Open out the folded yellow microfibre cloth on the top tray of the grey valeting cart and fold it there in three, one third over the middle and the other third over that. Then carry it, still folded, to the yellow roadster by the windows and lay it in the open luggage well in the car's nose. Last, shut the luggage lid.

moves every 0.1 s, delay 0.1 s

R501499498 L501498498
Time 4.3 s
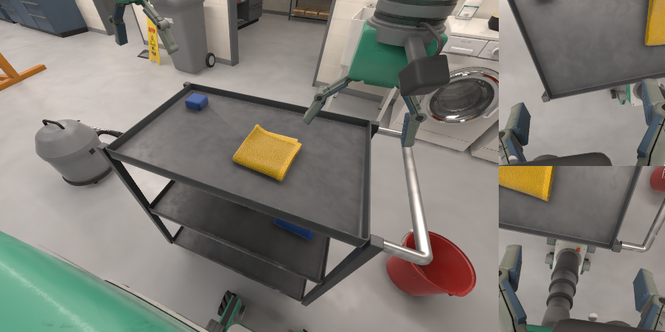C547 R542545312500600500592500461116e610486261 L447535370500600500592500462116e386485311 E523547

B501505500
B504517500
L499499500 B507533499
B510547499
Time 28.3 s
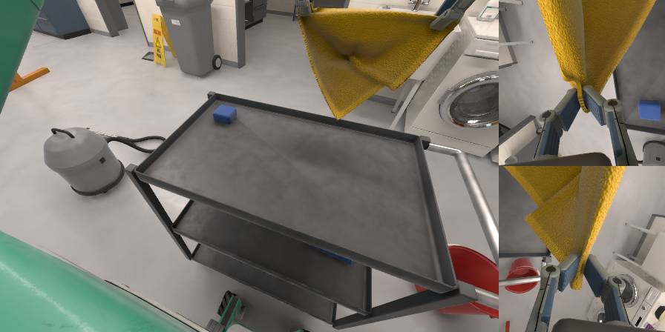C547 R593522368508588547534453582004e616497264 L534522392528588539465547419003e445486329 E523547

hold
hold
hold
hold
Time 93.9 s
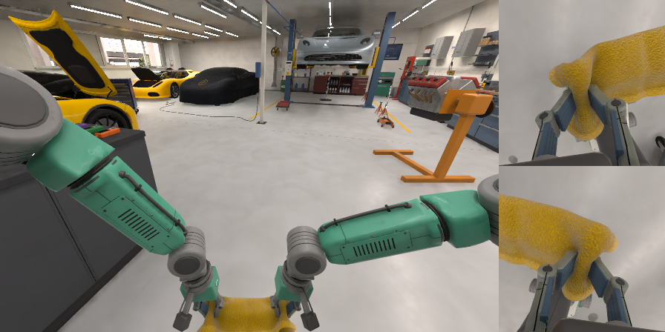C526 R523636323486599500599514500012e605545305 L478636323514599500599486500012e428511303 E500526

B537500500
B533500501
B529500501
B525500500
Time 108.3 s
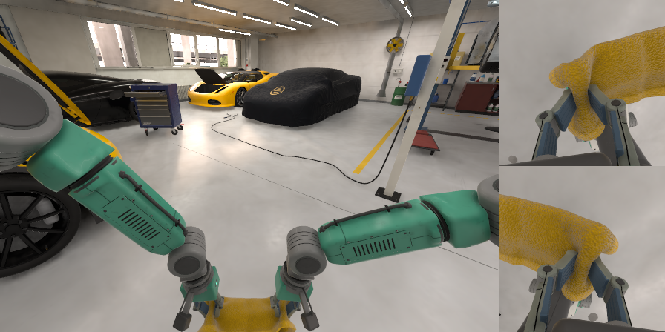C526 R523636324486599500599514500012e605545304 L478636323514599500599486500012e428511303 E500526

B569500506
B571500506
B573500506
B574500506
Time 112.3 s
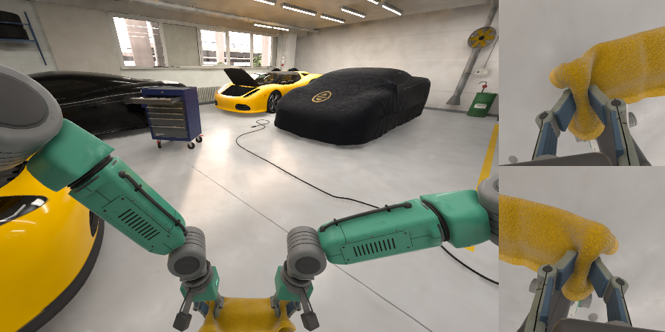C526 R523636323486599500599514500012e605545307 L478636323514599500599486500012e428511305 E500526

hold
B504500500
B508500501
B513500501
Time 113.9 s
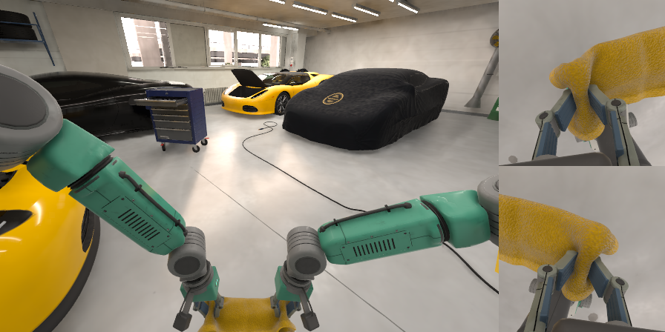C526 R523636324486599500599514500012e605545305 L478636323514599500599486500012e428511304 E500526

B560500507
B562500508
B565500508
B567500508
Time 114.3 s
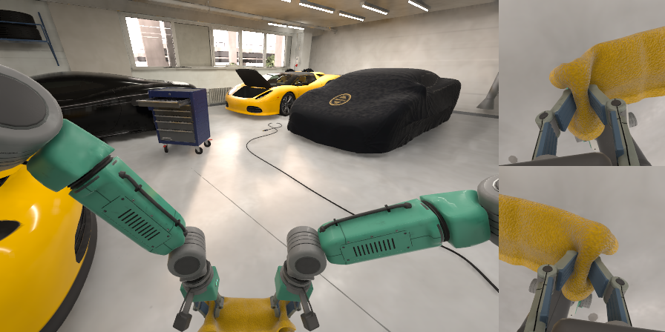C526 R523636324486599500599514500012e605545304 L478636323514599500599486500012e428511303 E500526

B569500508
B571500509
B573500509
B575500509
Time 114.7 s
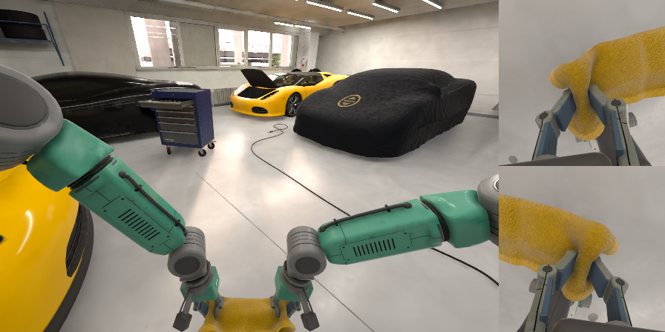C526 R523636324486599500599514500012e605545304 L478636323514599500599486500012e428511303 E500526

B576500509
B578500509
B579500510
B579501510
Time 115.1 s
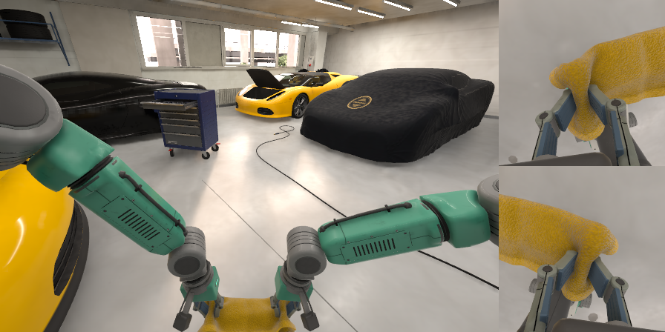C526 R523636324486599500599514500012e605545303 L478636323514599500599486500012e428511302 E500526

B580501510
B581500509
B581500510
B580500510
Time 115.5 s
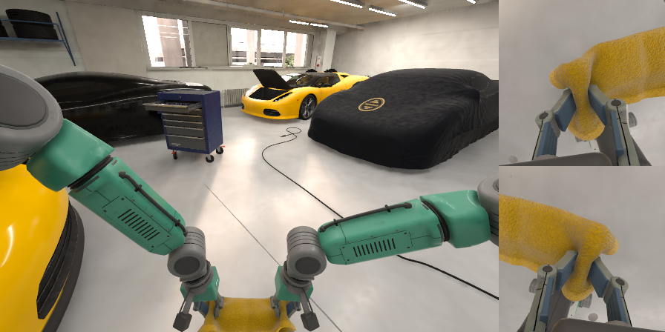C526 R523636324486599500599514500012e605545303 L478636323514599500599486500012e428511302 E500526

B580500510
B579500509
B579501509
B578501510
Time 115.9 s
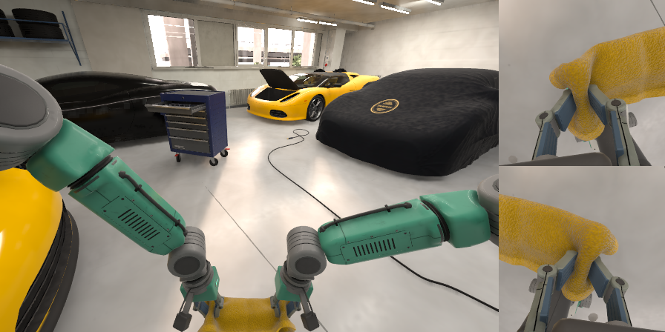C526 R523636324486599500599514500012e605545303 L478636323514599500599486500012e428511302 E500526

B577500510
B575500509
B574500509
B572500509
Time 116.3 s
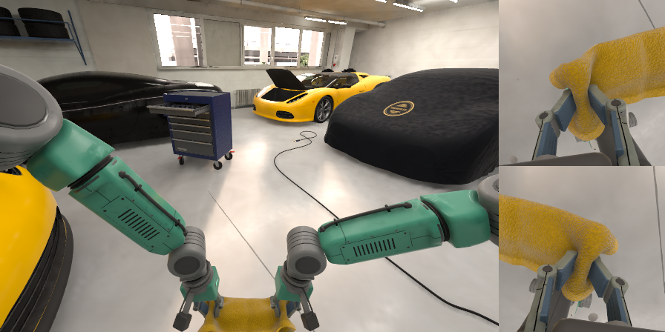C526 R523636324486599500599514500012e605545303 L478636323514599500599486500012e428511302 E500526

B570500509
B568500508
B566500508
B563500507
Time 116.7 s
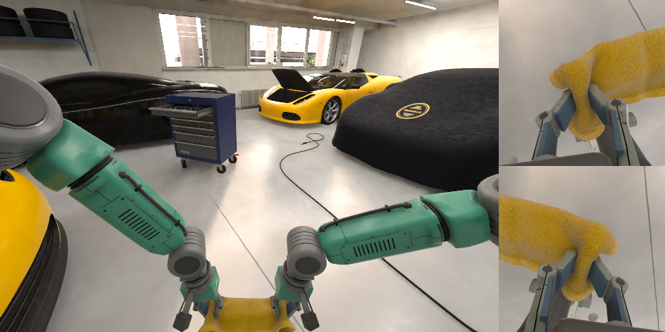C526 R523636323486599500599514500012e605545304 L478636323514599500599486500012e428511303 E500526

B561500507
B558500507
B555500507
B551500506
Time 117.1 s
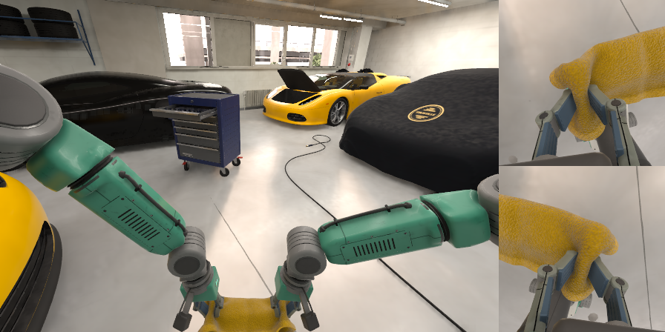C526 R523636323486599500599514500012e605545304 L478636323514599500599486500012e428511303 E500526

B548500506
B545500506
B542500505
B538500504
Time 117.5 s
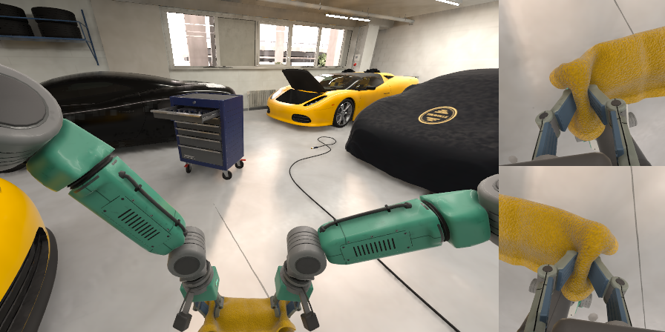C526 R523636323486599500599514500012e605545305 L478636323514599500599486500012e428511304 E500526

B534500504
B530500504
B527500504
B522500503
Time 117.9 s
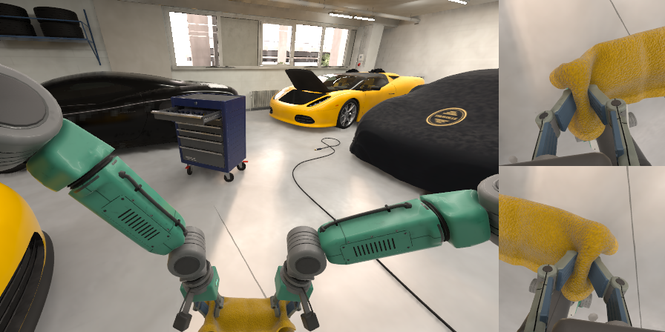C526 R523636323486599500599514500012e605545306 L478636323514599500599486500012e428511305 E500526

B518500502
B514500501
B511500501
B506500501
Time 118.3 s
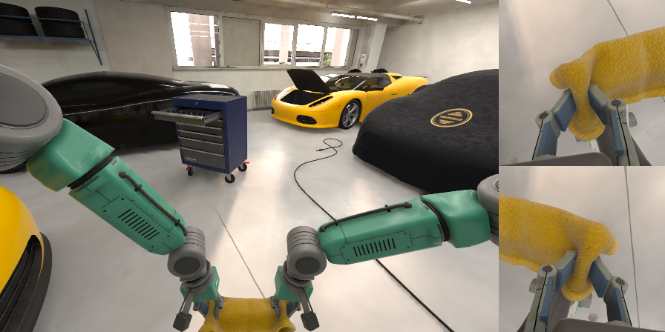C526 R523636323486599500599514500012e605545307 L478636323514599500599486500012e428511305 E500526

hold
hold
hold
hold
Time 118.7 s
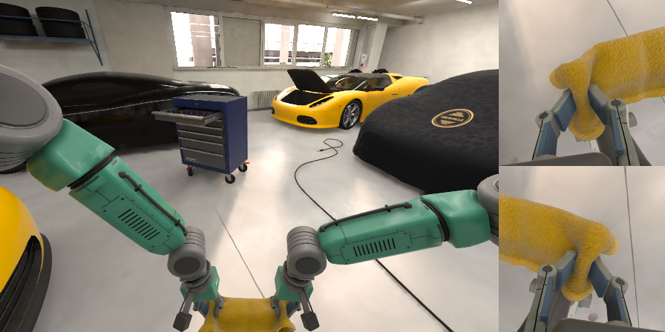C526 R523636324486599500599514500012e605545308 L478636323514599500599486500012e428511306 E500526

hold
B502500500
B505500500
B510499499
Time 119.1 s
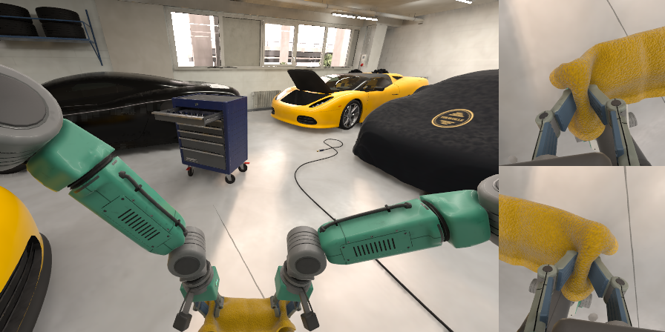C526 R523636324486599500599514500012e605545308 L478636323514599500599486500012e428511306 E500526

B515499499
B520499498
B525498498
B529498497
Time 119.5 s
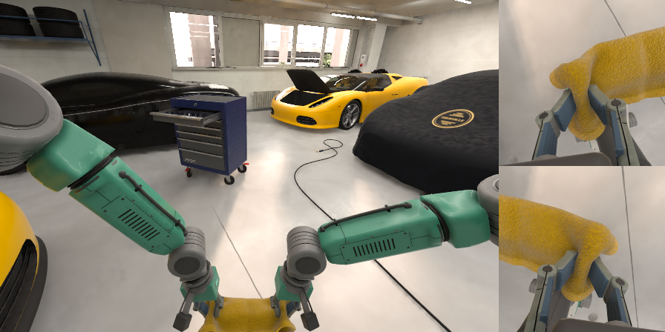C526 R523636324486599500599514500012e605545307 L478636323514599500599486500012e427511305 E500526

B534498497
B538498497
B543497497
B546496496
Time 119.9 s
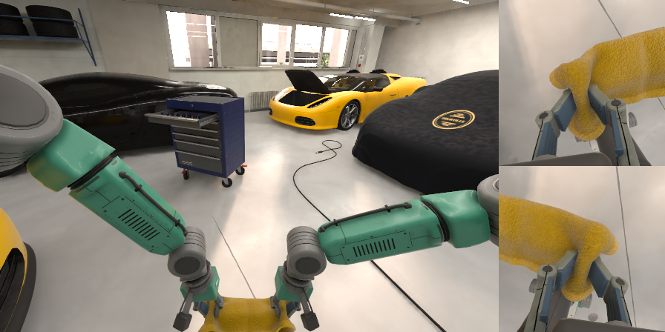C526 R523636324486599500599514500012e605545306 L478636323514599500599486500012e427511304 E500526

B550496496
B554496496
B558496495
B561496495
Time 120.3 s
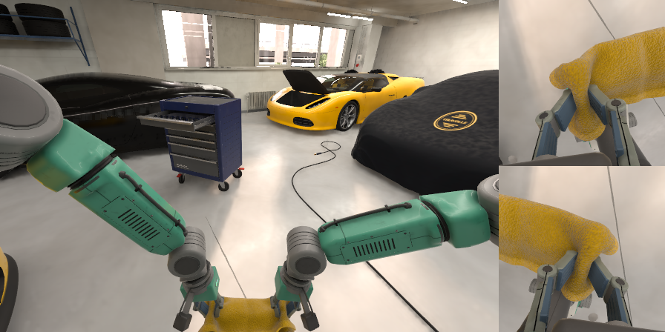C526 R523636324486599500599514500012e605545305 L478636323514599500599486500012e427511303 E500526

B564496495
B567496495
B570495494
B572495494
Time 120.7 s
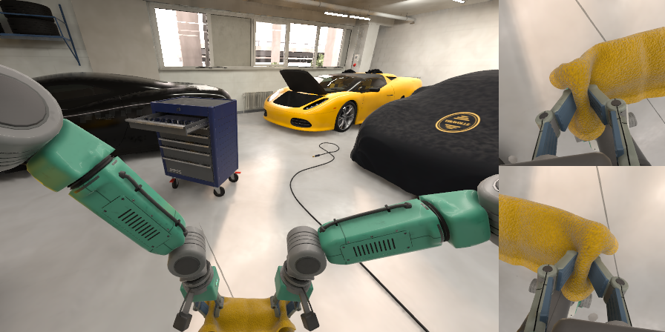C526 R523636324486599500599514500012e605545304 L478636323514599500599486500012e427511302 E500526

B574494494
B575494494
B576494494
B578495494
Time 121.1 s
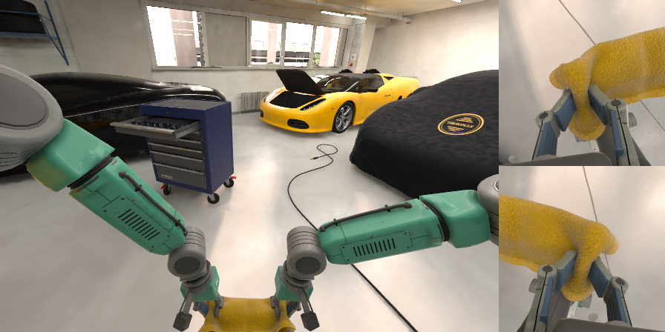C526 R523636324486599500599514500012e605545304 L478636323514599500599486500012e427511302 E500526

B579495493
B579495493
B579494494
B579494494
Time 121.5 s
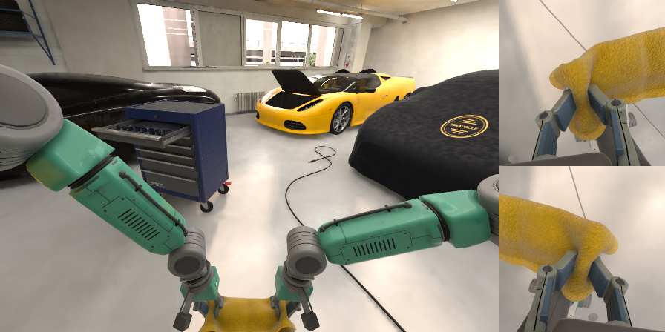C526 R523636323486599500599514501012e605545303 L478636323514599500599486500012e427511302 E500526

B579494493
B578494493
B577495494
B575495494
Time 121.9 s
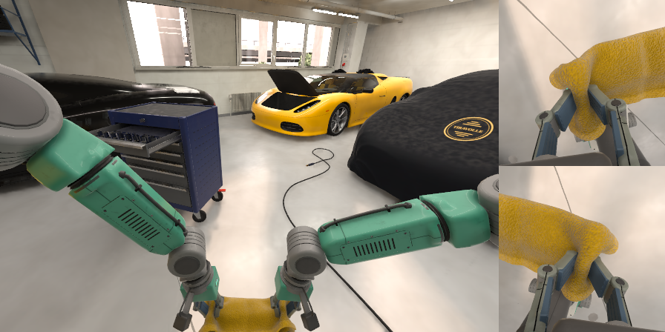C526 R523636323486599500599514501012e605545304 L478636323514599500599486500012e427511302 E500526

B574495494
B572495494
B570495494
B567495495
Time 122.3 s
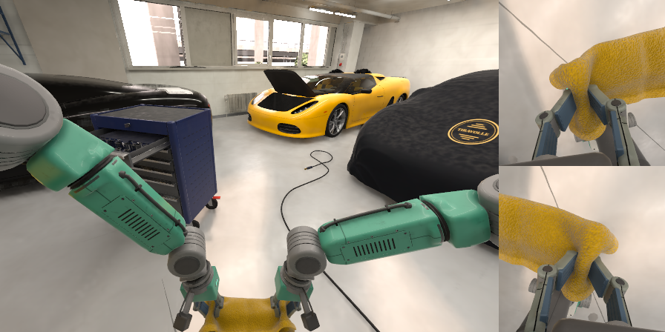C526 R523636323486599500599514501012e605545304 L478636323514599500599486501012e427511302 E500526

B565495495
B562496495
L500498498500501500500 B558496495
R500498499500501500500 B554496496
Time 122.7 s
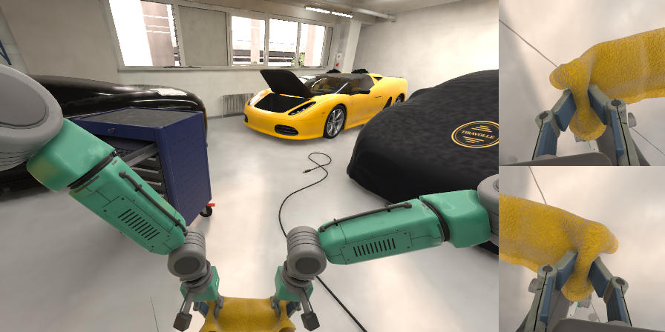C526 R523636323486599500599514501012e605545304 L478636323514599500599486501012e427511303 E500526

B551496496
B548497496
B544497496
B539497497
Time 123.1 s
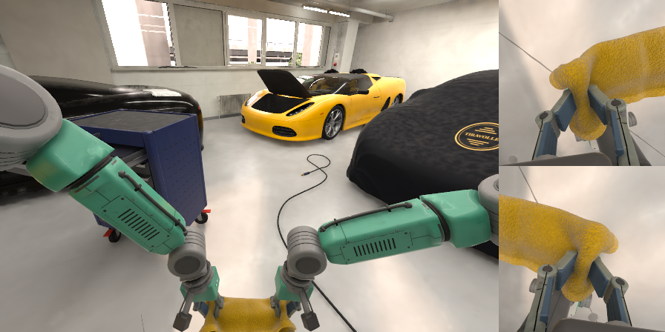C526 R523636323486599500599514500012e605545305 L478636323514599500599486500012e427511303 E500526

B534498497
L500498499501500500500 B530498497
B526498498
L499499499 B521499499
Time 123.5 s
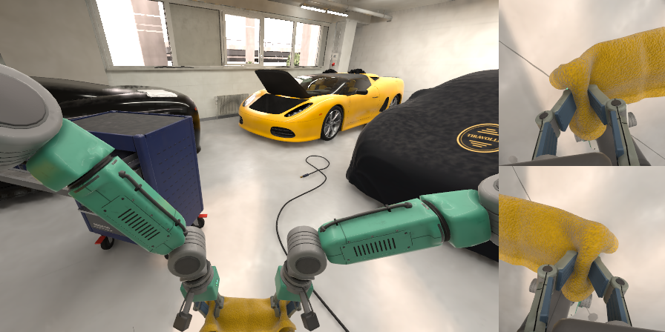C526 R523636323486599500599514500012e605545306 L479636323514599500599486500012e427511304 E500526

B516499499
R499498498 B511499499
B506499499
B502500500
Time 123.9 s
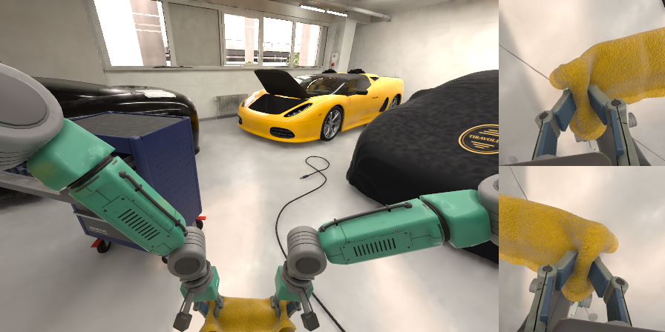C526 R523636323486599500599514500012e605545307 L478636323514599500599486500012e428511305 E500526

B503500500
B506500500
B510500500
B513500500
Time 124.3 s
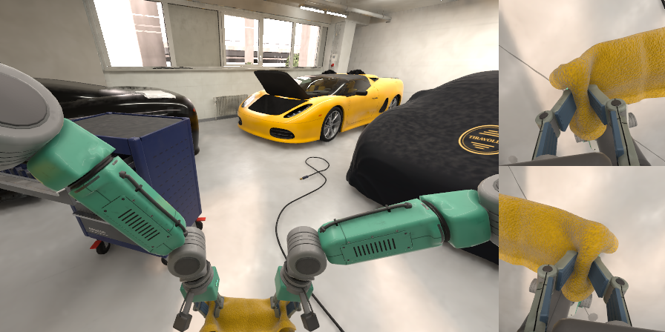C526 R523636324486599500599514500012e605545308 L478636323514599501599486500012e428511306 E500526

B517500500
B521500500
B524500500
B527500500
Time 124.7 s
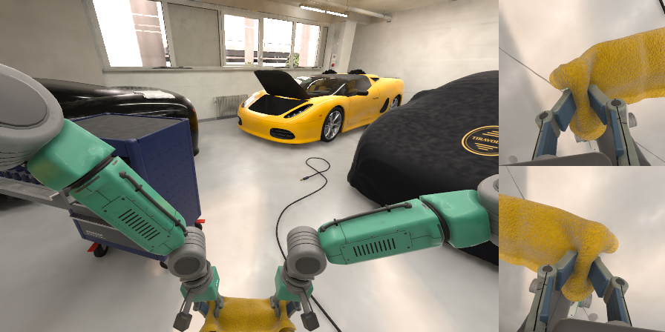C526 R523636324486599500599514500012e605545307 L478636323514599500599486500012e428511305 E500526

B531500501
B535500501
B538500500
B540500500
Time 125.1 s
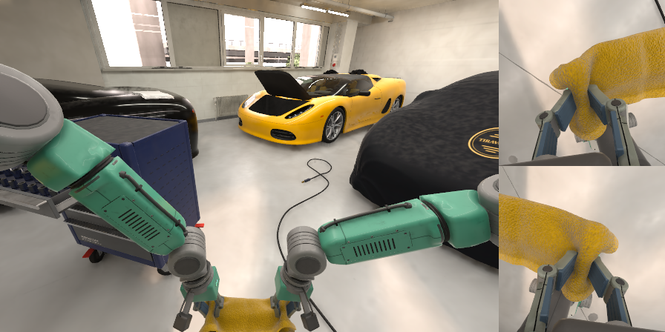C526 R523636324486599500599514500012e605545306 L478636323514599500599486500012e428511304 E500526

B543500500
B546500501
B550500501
B553500501
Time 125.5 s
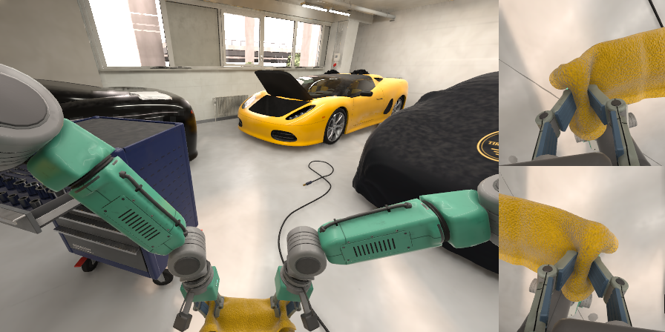C526 R523636324486599500599514500012e605545305 L478636323514599500599486500012e428511304 E500526

B555500500
B557500500
B560500500
B563500501
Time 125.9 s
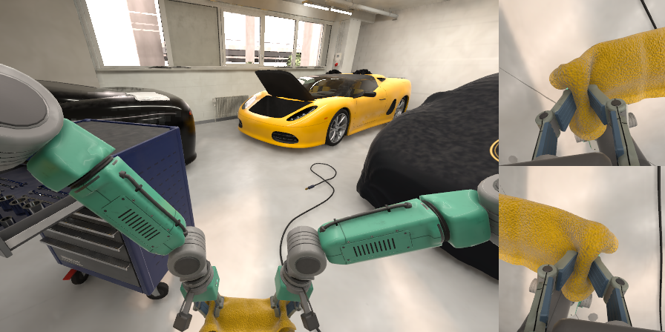C526 R523636324486599500599514500012e605545305 L478636323514599500599486500012e428511303 E500526

B565500501
B567500501
B568500500
B570500500
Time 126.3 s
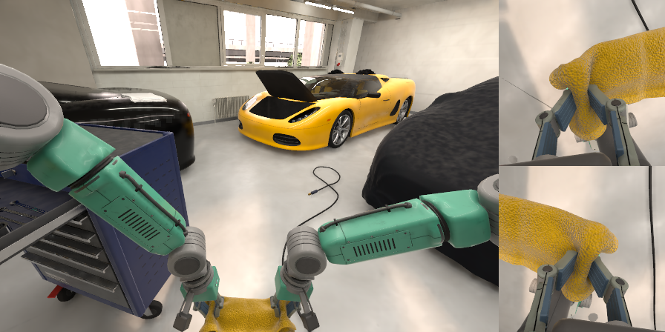C526 R523636324486599500599514500012e605545304 L478636323514599500599486500012e428511302 E500526

B572499501
B574499501
B576500501
B577500500
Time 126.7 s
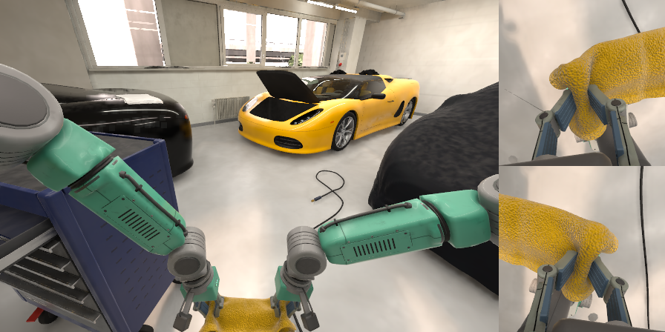C526 R523636323486599500599514500012e605545304 L478636323514599500599486500012e428511302 E500526

B578500501
B578500501
B579500501
B580500500
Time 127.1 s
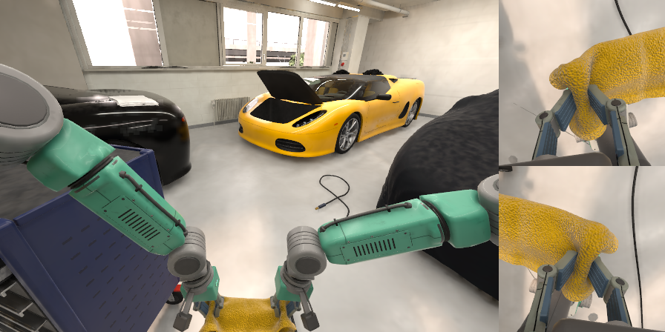C526 R523636324486599500599514500012e605545303 L478636323514599500599486500012e428511302 E500526

B581500501
B581500501
B581500501
B580500500
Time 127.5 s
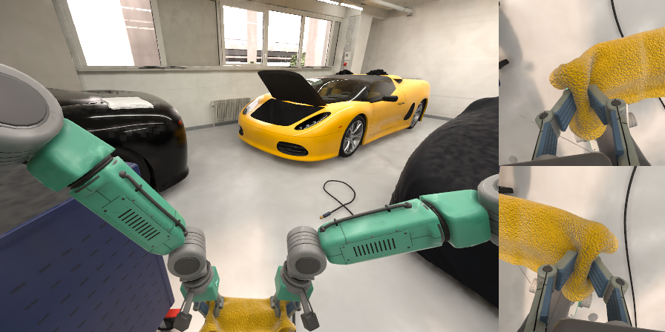C526 R523636324486599500599514500012e605545308 L478636323514599500599486500012e428511306 E500526

B580500500
B580499501
B581499501
B580500501
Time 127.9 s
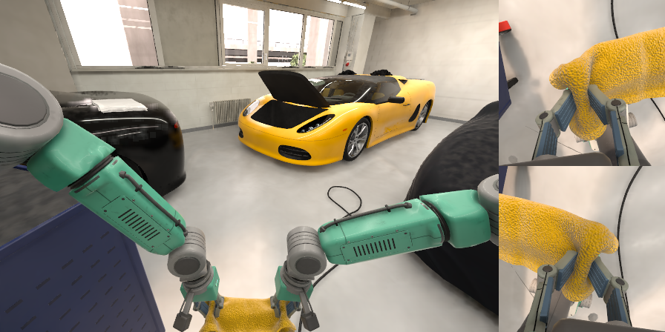C526 R523636324486599500599514500012e605545308 L478636323514599500599486500012e428511306 E500526

B579500501
B577500501
B576500501
B575500500
